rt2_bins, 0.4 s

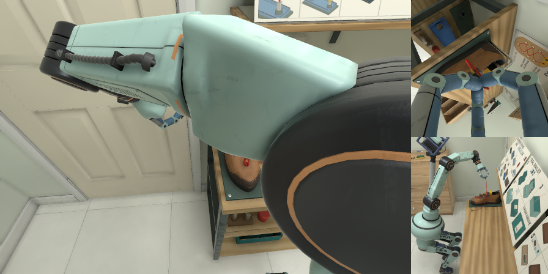R 474 230 1008, 41 -54 -74, 46 -57 68, 1, tips 0 -5 130, 10 4 133, -10 2 132. Base. Head -5 46. Camera 91 204 1305, 70 -6 -72, -8 -100 0

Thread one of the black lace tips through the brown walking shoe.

0 143 68 130 103 117 163 255 128 128 128 128 128 128 128 128 128 128 128 128 128 128
